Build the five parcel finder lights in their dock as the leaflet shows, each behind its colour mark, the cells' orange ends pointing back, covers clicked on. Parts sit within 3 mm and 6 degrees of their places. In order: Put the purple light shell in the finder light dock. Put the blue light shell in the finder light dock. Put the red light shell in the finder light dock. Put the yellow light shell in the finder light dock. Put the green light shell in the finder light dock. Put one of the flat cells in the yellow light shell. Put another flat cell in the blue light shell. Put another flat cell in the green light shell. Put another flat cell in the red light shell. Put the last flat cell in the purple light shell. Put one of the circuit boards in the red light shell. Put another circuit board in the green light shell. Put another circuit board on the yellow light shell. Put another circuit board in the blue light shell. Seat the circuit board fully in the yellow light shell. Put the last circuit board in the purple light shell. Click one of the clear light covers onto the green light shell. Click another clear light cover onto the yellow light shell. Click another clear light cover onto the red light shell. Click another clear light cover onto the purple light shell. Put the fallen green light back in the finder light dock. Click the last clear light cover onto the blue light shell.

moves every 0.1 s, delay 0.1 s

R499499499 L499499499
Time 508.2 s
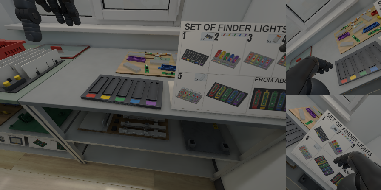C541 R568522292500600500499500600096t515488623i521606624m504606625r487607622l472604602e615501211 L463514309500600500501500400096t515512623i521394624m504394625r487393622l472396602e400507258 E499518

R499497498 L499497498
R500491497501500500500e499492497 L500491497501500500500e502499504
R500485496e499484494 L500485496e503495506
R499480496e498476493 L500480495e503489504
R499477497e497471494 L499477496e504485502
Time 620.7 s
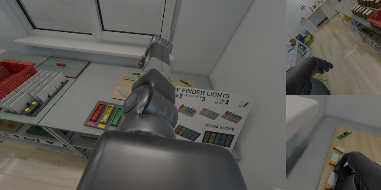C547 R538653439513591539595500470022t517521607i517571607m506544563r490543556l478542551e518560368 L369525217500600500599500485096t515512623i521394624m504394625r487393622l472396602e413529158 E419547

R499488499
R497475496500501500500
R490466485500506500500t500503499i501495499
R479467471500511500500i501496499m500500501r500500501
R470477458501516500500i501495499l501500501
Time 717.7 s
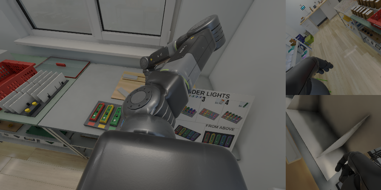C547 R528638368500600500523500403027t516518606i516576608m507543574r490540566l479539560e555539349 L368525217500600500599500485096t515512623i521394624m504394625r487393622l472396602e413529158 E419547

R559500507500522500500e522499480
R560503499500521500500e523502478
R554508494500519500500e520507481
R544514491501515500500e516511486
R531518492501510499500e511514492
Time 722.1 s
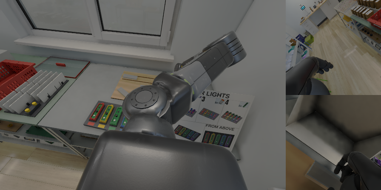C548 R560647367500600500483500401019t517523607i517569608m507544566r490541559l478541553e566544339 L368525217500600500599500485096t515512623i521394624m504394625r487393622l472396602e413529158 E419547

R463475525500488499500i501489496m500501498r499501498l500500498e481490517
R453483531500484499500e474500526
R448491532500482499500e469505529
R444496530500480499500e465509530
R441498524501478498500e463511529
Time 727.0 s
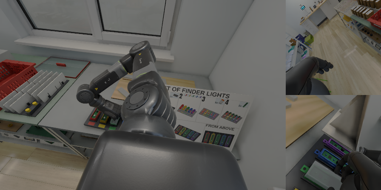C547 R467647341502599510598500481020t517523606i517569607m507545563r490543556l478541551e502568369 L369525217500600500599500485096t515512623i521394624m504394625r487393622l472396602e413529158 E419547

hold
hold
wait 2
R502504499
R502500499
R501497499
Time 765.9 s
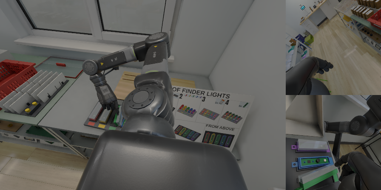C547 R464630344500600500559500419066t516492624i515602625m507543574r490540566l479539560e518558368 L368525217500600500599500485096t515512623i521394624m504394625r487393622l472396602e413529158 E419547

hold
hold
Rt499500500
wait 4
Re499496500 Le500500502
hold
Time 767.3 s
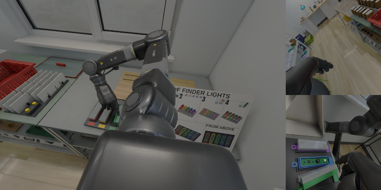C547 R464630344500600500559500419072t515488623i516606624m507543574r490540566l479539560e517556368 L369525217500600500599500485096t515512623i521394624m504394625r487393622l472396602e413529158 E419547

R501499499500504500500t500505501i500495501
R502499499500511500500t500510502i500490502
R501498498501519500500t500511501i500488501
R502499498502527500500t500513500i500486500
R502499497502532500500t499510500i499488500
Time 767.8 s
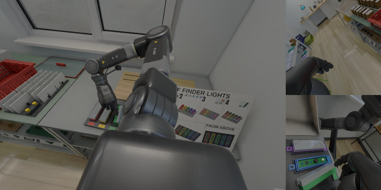C547 R464630344500600501543501409055t515499625i516594625m507543574r490540566l479539560e520549367 L369525217500600500599500485096t515512623i521394624m504394625r487393622l472396602e413529158 E419547

R502499498502536500500t499511500i499487500
R502499497502537499500t500511500i500494500
R502499498502538499500i500495500
R503499497502538499500t500503500i500497500
R503498498502538499500t500502500
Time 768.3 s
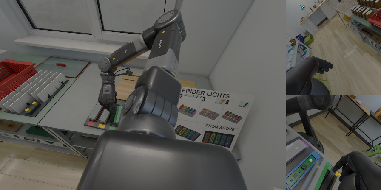C547 R465630343504600504479505402033t515514625i515580625m507543574r490540566l479539560e528535362 L369525217500600500599500485096t515512623i521394624m504394625r487393622l472396602e413529158 E419547

R503498498501537499500i500496500
R502499498501538499500t500500499i500499500
R502499497501538498500t500501500
R503499497501538498500i500501500
R503499497501537498500
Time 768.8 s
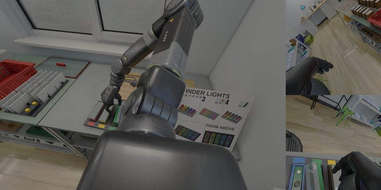C547 R467630342509600502423508437030t515515624i515577625m507543574r490540566l479539560e532523356 L369525217500600500599500485096t515512623i521394624m504394625r487393622l472396602e413529158 E419547

R504499498500537498500
R504499497500536498500
R505499497500533499500
R505503497500525499500
R504512497500514499500
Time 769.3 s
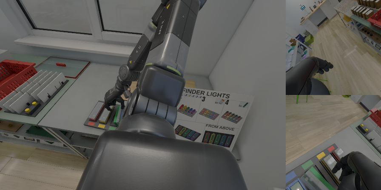C547 R470630341512599495401511495030t515516625i515577625m507543574r490540566l479539560e526513352 L369525217500600500599500485096t515512623i521394624m504394625r487393622l472396602e413529158 E419547

R503515498500506500500
R501509499
hold
hold
hold
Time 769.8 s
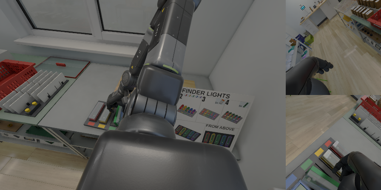C547 R470635341511599493401511503030t515516625i515577625m507543574r490540566l479539560e525516355 L369525217500600500599500485096t515512623i521394624m504394625r487393622l472396602e413529158 E419547

hold
hold
R499499500
hold
R499499499
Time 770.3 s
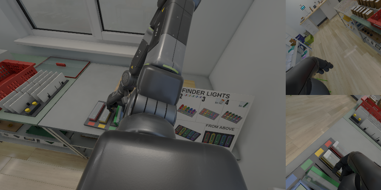C547 R470635341511599494401511503030t515516625i515577625m507543574r490540566l479539560e525516355 L369525217500600500599500485096t515512623i521394624m504394625r487393622l472396602e413529158 E419547

hold
hold
R500505498
R500511498
R500513499
R500512500501501500500
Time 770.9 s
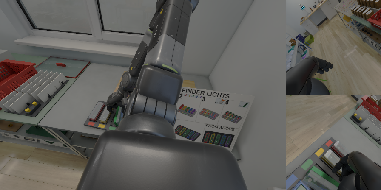C547 R470638340511599493401512503030t515516625i515577625m507543574r490540566l479539560e523520357 L369525217500600500599500485096t515512623i521394624m504394625r487393622l472396602e413529158 E419547

R500510499
R500508498
R500505498
R500502499
hold
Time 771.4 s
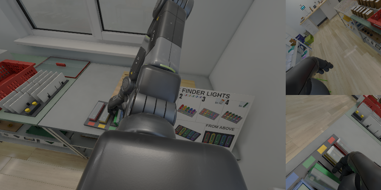C547 R470642340511599494401511504030t515516625i515577625m507543574r490540566l479539560e522524359 L369525217500600500599500485096t515512623i521394624m504394625r487393622l472396602e413529158 E419547

hold
Rt500503500i500497500
Rt500505500i500495500
Rt500505500i500495500
Rt500505500i500495500
Rt500505500i500495500
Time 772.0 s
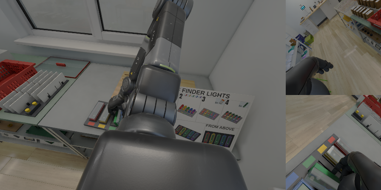C547 R470643340511599494401511504022t515521625i515572625m507543574r490540566l479539560e522524359 L369525217500600500599500485096t515512623i521394624m504394625r487393622l472396602e413529158 E419547

Rt500505500i500495500
Rt500505500i500495500
Rt500505500i500495500
Rt500504499i500496499
Rt501510497i502491497m500500498r500501498l500500498
Rt501515496i502486496m500500497r500500497l500500497
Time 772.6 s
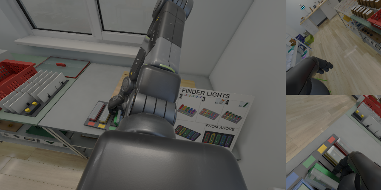C547 R470643340511599494401511504016t515525625i515568626m507543574r490540566l479539560e522524359 L369525217500600500599500485096t515512623i521394624m504394625r487393622l472396602e413529158 E419547

Rt501516496i502485496m500500497r500500497
Rt501516496i502485496m500500497r500500497l501500497
Rm500500497r500500497
Rm500500497r500500497l501501498
Rm500500497r500500497l500500498
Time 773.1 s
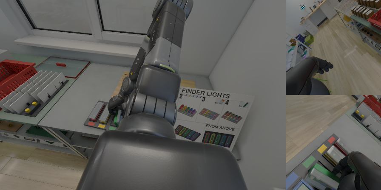C547 R470643340511599494401511504015t515526624i516567625m507544568r490540561l479540555e522524359 L369525217500600500599500485096t515512623i521394624m504394625r487393622l472396602e413529158 E419547

Rt502516496m500500497l500500498
Rm500500497r500501497l500500498
Rm500500497l500501498
Rm500501498
Rm500501498r499501499l500501499
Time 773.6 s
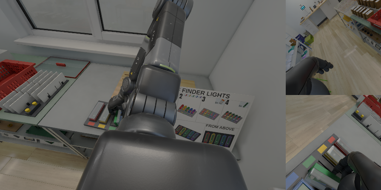C547 R470643340511599494401511504015t515526624i516567625m507544564r490541557l479540552e522524359 L369525217500600500599500485096t515512623i521394624m504394625r487393622l472396602e413529158 E419547

Rl500501499
Rr500501499
Rr500502499
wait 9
Rt502516496
hold
hold
hold
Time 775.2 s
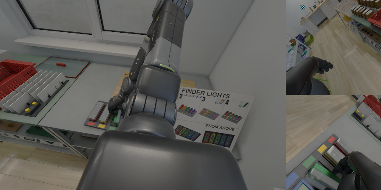C547 R470643340511599494401511504015t515526624i516567625m507545563r490543556l478542551e522524359 L369525217500600500599500485096t515512623i521394624m504394625r487393622l472396602e413529158 E419547

hold
hold
hold
hold
hold
hold
hold
hold
hold
hold
hold
hold
hold
hold
hold
hold
Rt502516496
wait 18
R500486500
R500473503500500499500
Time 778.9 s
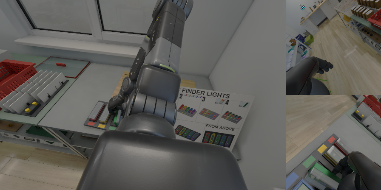C547 R470642340511599494401512504015t516526624i516567625m507545563r490543556l478542551e523522358 L369525217500600500599500485096t515512623i521394624m504394625r487393622l472396602e413529158 E419547

R504469517500501494500
R508475534500503488500
R511486551501505483500
R513495560500506481500e461485495
R514500564500506480500e460498502
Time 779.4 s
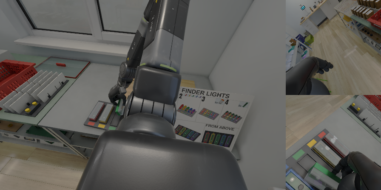C547 R476631360532594493406533510015t516526624i516567625m507545563r490543556l478542551e512507351 L369525217500600500599500485096t515512623i521394624m504394625r487393622l472396602e413529159 E419547

R515501565500506479500e459507507
R515502564499506479500
R514506561499506480500
R513514554499505482500
R511521544499504486500
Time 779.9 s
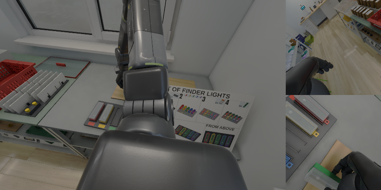C547 R484633389560579486423561517015t516526624i516567625m507545563r490543556l478542551e493518357 L369525217500600500599500485096t515512623i521394624m504394625r487393622l472396602e413529158 E419547

R507524526500502492500
R504521511500501496500
R502512502
R501504499
hold
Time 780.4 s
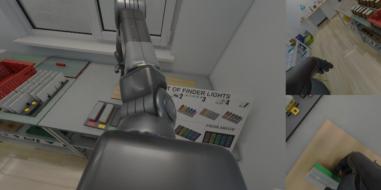C548 R487643398568572483431570518015t516526624i516567625m507545563r490543556l478542551e489529362 L369525216500600500599500485096t515512623i521394624m504394625r487393622l472396602e413529158 E419547

hold
hold
hold
hold
hold
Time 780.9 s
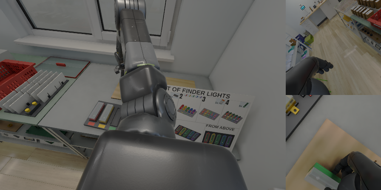C548 R487643398568572483431570519015t516526624i516567625m507545563r490543556l478542551e489529362 L369525216500600500599500485096t515512623i521394624m504394625r487393622l472396602e413529158 E419547

hold
hold
Rt501516496
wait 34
Rt500516496
hold
hold
hold
Rt502516496
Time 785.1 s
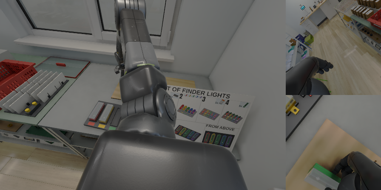C548 R487643398568572483431570519015t515526624i516567625m507545563r490543556l478542551e489529362 L369525216500600500599500485096t515512623i521394624m504394625r487393622l472396602e413529158 E419547

hold
hold
hold
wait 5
R500501499
R500504499
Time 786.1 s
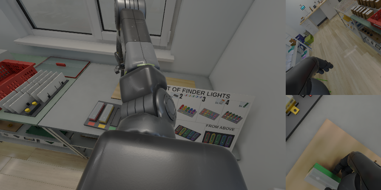C548 R486643398567572483431570519015t515526624i516567625m507545563r490543556l478542551e489529362 L369525216500600500599500485096t515512623i521394624m504394625r487393622l472396602e413529158 E419547

R500505499
R501504499
R501502499
R500501499t501512497i501489497
Rt500504499i500496499
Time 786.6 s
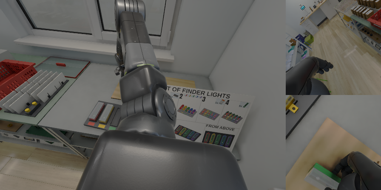C548 R486646398568572483431570518015t515526624i516567625m507545563r490543556l478542551e489531363 L369525216500600500599500485096t515512623i521394624m504394625r487393622l472396602e413529158 E419547

Rt500499500i500501500
Rt500499500
Rt500498500i500501500
Ri500501500
Rt500498500i500502500
R501497499t500496500i500504500m500499504r500499502l500499501
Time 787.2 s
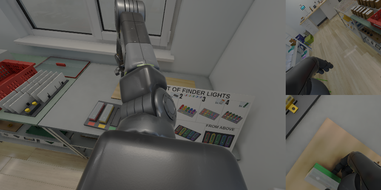C548 R486646398568572483431570519020t515523625i515570625m507545563r490543556l478542551e489531363 L369525216500600500599500485096t515512623i521394624m504394625r487393622l472396602e413529158 E419547

R502496499t500497500i500503500m500499506r500500503
R501496499t500495500i500505500m500500506r500498506l501498505
R501496499t500498500i500502500m499500506r500499503l500500504
R500496498t500495500i500506500m499500505r500497504l500499503
R500496498t500498500i500502500m500500504r500499505l500500502
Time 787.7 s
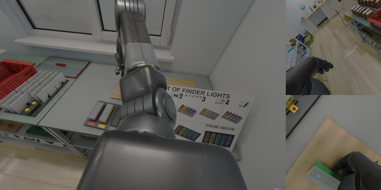C548 R487645398567572483431570519027t515518625i515576625m506544572r490541561l478540556e489530362 L369525216500600500599500485096t515512623i521394624m504394625r487393622l472396602e413529158 E419547

R499496499t500494500i500506500
R498497499r500500502l501500502
R496498500m500500501r500500501
R495498500l500500502
R494498500
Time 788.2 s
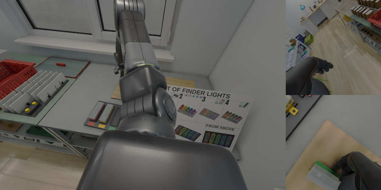C548 R485644398568572483431570518036t515512625i515582625m507544574r490540566l479540558e488530362 L369525216500600500599500485096t515512623i521394624m504394625r487393622l472396602e413529158 E419547

R494498500
R494499500i500499500l501499501
R494498500
R495497500
R496494500
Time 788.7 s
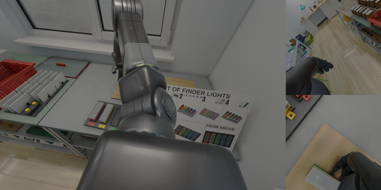C548 R482644399568572483431570519036t515512625i515582625m506544574r490540566l479539560e487531362 L369525216500600500599500485096t515512623i521394624m504394625r487393622l472396602e413529158 E419547

R498490499
R500487499
R501487499
R501488499501500501500
R502492499502500506500
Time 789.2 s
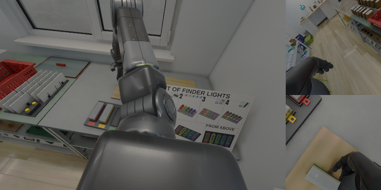C547 R481639399567572484430569519036t515512625i515582625m506544574r490540566l479539560e487527361 L369525216500600500599500485096t515512623i521394624m504394625r487393622l472396602e413529158 E419547

R504496499503499512500
R507499498504499517500
R508500499505499520500
R508501498504499521500
R507501498504499520500
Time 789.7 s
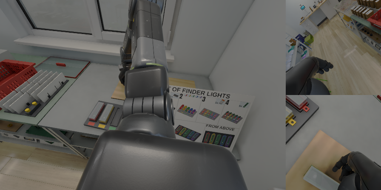C547 R483639399543590490413544522036t515512625i515582625m506544574r490540566l479539560e508523361 L369525217500600500599500485096t515512623i521394624m504394625r487393622l472396602e413529158 E419547

R506501498505499520500
R506501499505499521500e554513495
R506501499504499520500e549517494
R506501499504500518500
R504501498503500514500
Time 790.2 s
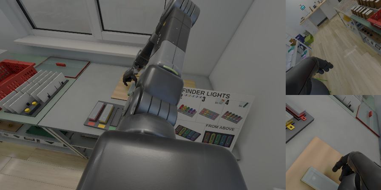C548 R485640399510599498403510523036t515512625i515581625m506544574r490540566l479539560e533530358 L369525216500600500599500485096t515512623i521394624m504394625r487393622l472396602e413529158 E419547

R503500499502499511500
R501499499501499506500
hold
R499499499
hold
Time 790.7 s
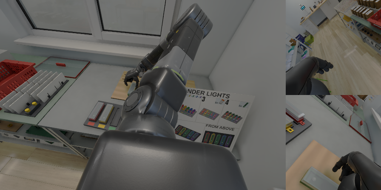C548 R485641399500600500402500522036t515512625i515581625m506544574r490540566l479539560e541534357 L369525216500600500599500485096t515512623i521394624m504394625r487393622l472396602e413529158 E419547

hold
R502500499500501500500t500504500i500496500
R503502500500502500500i500495500l500500499
R502505500t500501500i500498500l500501500
R500508499t500502500i500497500
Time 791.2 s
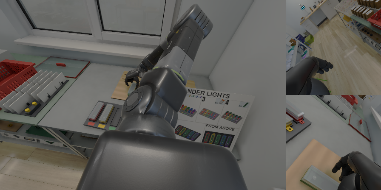C547 R486642399500600500403500524031t515515625i515578625m506544574r490540566l479539559e541535357 L369525216500600500599500485096t515512623i521394624m504394625r487393622l472396602e413529158 E419547

R500510499t501509499i501492499m500500498r500500498l500500499
R500509499501500500500t500502500i500498500m499500500r500501500l500499500
R499508499t500499500i500502500m500500501r500500501
R499506499m500500501r500500501l500500501
R500503500
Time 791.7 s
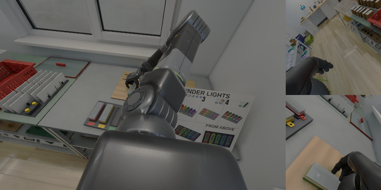C548 R486647399500600500403500524028t515517624i515576625m506544574r490540566l479539560e541539358 L369525216500600500599500485096t515512623i521394624m504394625r487393622l472396602e413529158 E419547

R500501500
hold
hold
Rt500504500i500498500
Rt500506500i500495500
Rt500506500
